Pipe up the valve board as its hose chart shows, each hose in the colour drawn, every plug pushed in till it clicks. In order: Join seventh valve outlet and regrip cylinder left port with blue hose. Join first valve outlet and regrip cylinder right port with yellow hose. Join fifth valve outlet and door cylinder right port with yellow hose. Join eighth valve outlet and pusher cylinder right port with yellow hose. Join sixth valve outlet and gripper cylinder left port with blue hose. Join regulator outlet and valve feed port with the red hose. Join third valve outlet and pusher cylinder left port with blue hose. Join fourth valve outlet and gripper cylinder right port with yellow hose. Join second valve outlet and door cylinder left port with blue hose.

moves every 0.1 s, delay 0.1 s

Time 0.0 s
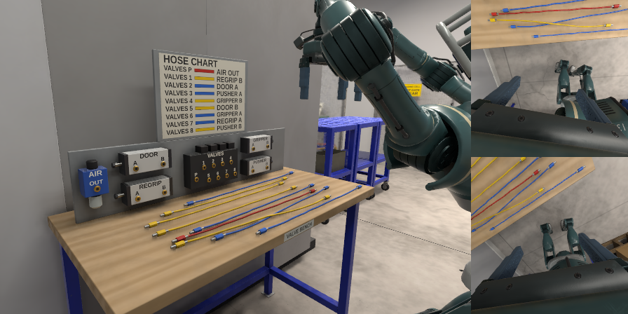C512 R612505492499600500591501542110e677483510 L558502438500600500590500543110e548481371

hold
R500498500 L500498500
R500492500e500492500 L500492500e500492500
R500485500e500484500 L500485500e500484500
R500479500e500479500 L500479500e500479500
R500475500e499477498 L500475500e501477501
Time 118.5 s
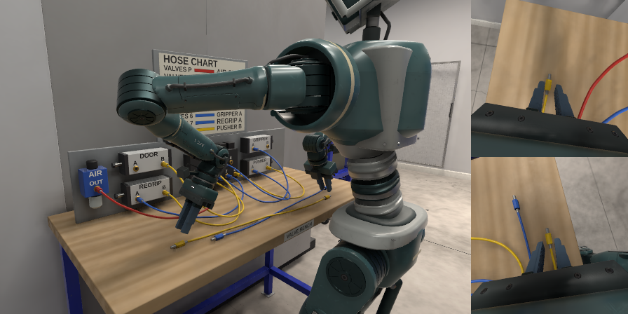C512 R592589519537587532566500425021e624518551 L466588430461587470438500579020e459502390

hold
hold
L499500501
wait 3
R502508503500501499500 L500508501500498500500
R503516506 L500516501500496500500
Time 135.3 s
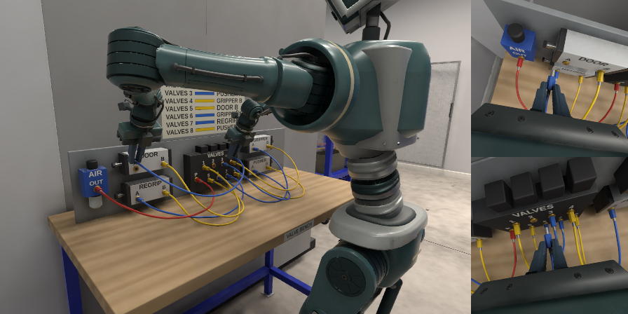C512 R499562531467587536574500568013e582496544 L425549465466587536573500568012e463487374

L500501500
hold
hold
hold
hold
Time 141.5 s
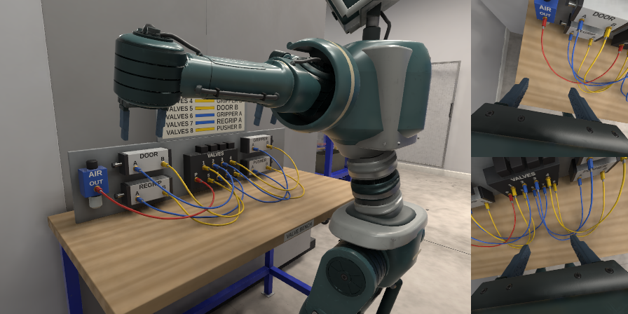C512 R529526511483597519573500568080e597477548 L444526432482596519573500568079e474493352

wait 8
L500500499
hold
L500500500
hold
hold
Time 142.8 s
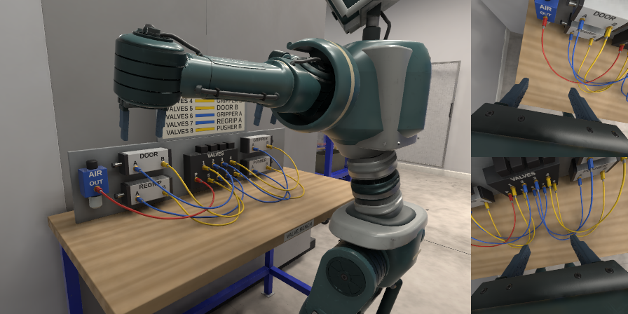C512 R529526511483597519573500568080e597477548 L444526432482596519573500568079e474493352

done
